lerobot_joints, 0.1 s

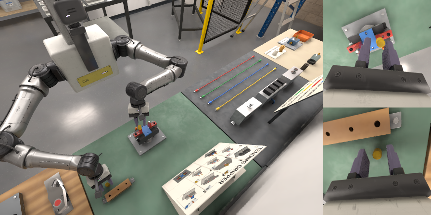R joints 86 42 -104 92 -113 62 59, 618 -236 35, 36 0 -93, -1 -100 0, 38. L joints 84 31 -76 113 -108 87 48, 514 54 202, 34 -21 -92, -52 -85 0, 27. Torso joints 341. Base. Camera 893 -89 868, -47 34 -81, 59 81 0
{"right_j1.pos": 85.8, "right_j2.pos": 41.6, "right_j3.pos": -103.8, "right_j4.pos": 92.4, "right_j5.pos": -112.6, "right_j6.pos": 61.6, "right_j7.pos": 59.2, "right_grip.pos": 40, "left_j1.pos": 84.0, "left_j2.pos": 30.8, "left_j3.pos": -75.9, "left_j4.pos": 112.9, "left_j5.pos": -108.3, "left_j6.pos": 86.7, "left_j7.pos": 48.5, "left_grip.pos": 28, "t1.pos": 341.4, "forward.pos": 0.0, "left.pos": 0.0, "turn_left.pos": 0.0}

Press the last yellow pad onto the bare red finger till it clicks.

{"right_j1.pos": 84.6, "right_j2.pos": 41.4, "right_j3.pos": -104.0, "right_j4.pos": 92.1, "right_j5.pos": -114.4, "right_j6.pos": 60.6, "right_j7.pos": 60.1, "right_grip.pos": 0, "left_j1.pos": 84.4, "left_j2.pos": 36.7, "left_j3.pos": -74.5, "left_j4.pos": 115.2, "left_j5.pos": -107.0, "left_j6.pos": 89.4, "left_j7.pos": 52.6, "left_grip.pos": 71, "t1.pos": 341.4, "forward.pos": 0.0, "left.pos": 0.2, "turn_left.pos": 0.0}
